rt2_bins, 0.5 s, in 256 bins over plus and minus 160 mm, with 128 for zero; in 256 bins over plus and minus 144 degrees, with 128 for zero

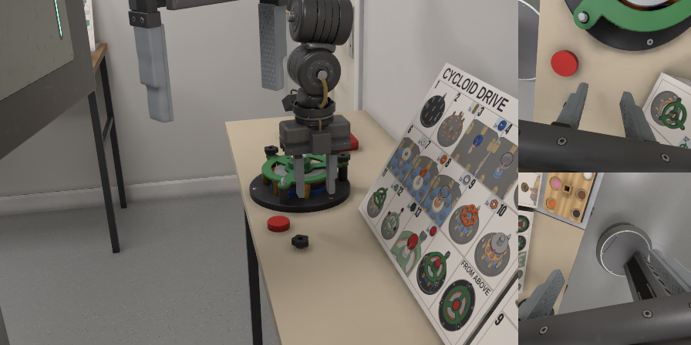R 395 -203 378, 0 0 -100, -66 -76 0, 110. L 456 275 72, 0 0 -100, 95 30 0, 42. Base. Camera 491 -701 511, -12 91 -38, 99 11 -5

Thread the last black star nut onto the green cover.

0 128 128 128 128 128 128 0 112 74 103 128 128 146 157 128 128 128
